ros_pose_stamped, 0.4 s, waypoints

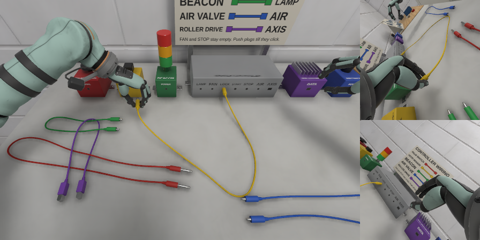R 539 -348 169, 58 28 -77, 69 33 64, 21, tips 13 23 105, 18 56 105, 3 56 105. L 558 120 80, 0 0 -100, -11 99 0, 8, tips 12 -28 105, 17 -49 105, 3 -49 105. Base. Head 0 34. Camera 210 1 409, 66 0 -75, 0 -100 0
right_pose: {position: {x: 0.5388, y: -0.3478, z: 0.1693}, orientation: {x: 0.498, y: 0.797, z: 0.290, w: 0.180}}
right_gripper: {position: 0.0206}
right_thumb: {thumb_x: 0.0127, thumb_y: 0.0228, thumb_z: 0.1047}
right_index: {index_x: 0.0177, index_y: 0.0559, index_z: 0.1054}
right_middle: {middle_x: 0.0034, middle_y: 0.0560, middle_z: 0.1054}
left_pose: {position: {x: 0.5581, y: 0.1203, z: 0.0798}, orientation: {x: -0.058, y: 0.998, z: 0.001, w: 0.002}}
left_gripper: {position: 0.0081}
left_thumb: {thumb_x: 0.0125, thumb_y: -0.0279, thumb_z: 0.1046}
left_index: {index_x: 0.0171, index_y: -0.0485, index_z: 0.1052}
left_middle: {middle_x: 0.0033, middle_y: -0.0486, middle_z: 0.1050}
base: {forward: 0.0000, left: 0.0000, turn_left: 0.000}
head: {pan: 0.000, tilt: 0.602}

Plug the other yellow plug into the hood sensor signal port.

right_pose: {position: {x: 0.5399, y: -0.3472, z: 0.1688}, orientation: {x: 0.499, y: 0.797, z: 0.290, w: 0.179}}
right_gripper: {position: 0.0207}
right_thumb: {thumb_x: 0.0126, thumb_y: 0.0225, thumb_z: 0.1048}
right_index: {index_x: 0.0177, index_y: 0.0560, index_z: 0.1058}
right_middle: {middle_x: 0.0034, middle_y: 0.0561, middle_z: 0.1055}
left_pose: {position: {x: 0.5590, y: 0.1210, z: 0.0791}, orientation: {x: -0.058, y: 0.998, z: 0.000, w: 0.001}}
left_gripper: {position: 0.0000}
left_thumb: {thumb_x: 0.0143, thumb_y: -0.0409, thumb_z: 0.1003}
left_index: {index_x: 0.0168, index_y: -0.0405, index_z: 0.1024}
left_middle: {middle_x: 0.0036, middle_y: -0.0445, middle_z: 0.1032}
base: {forward: -0.0002, left: 0.0864, turn_left: 0.005}
head: {pan: 0.000, tilt: 0.600}
